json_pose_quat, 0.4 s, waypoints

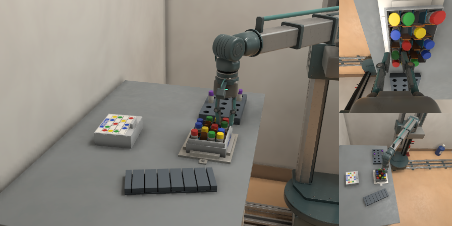R 698 -480 87, 0 0 -100, -3 -100 0, 27. Base. Camera 1861 -372 635, -88 -22 -41, -24 97 0
{"arm": {"position": [0.698, -0.480, 0.087], "rotation": [0.002, -1.000, 0.015, -0.001], "gripper": 0.027}, "base": [0.000, 0.000, 0.000]}

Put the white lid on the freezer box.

{"arm": {"position": [0.702, -0.515, 0.114], "rotation": [0.002, -1.000, 0.011, -0.001]}}
